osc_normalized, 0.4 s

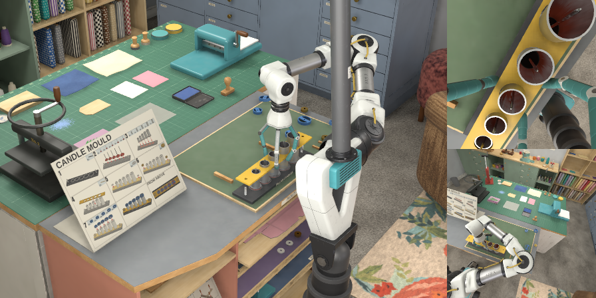R 349 -168 944, -1 0 -100, -100 -3 1, 68, tips 0 -44 199, 32 21 199, -33 21 199. Base. Camera -770 1438 2275, 54 -64 -55, -76 -65 1

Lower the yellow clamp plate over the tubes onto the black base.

[-0.001, 0.003, -0.119, 0.000, 0.000, 0.000, 0.39, 0.000, 0.000, 0.000, 0.000, 0.000, 0.000, 0.000, 0.000, 0.000, 0.000, 0.000, 0.000]
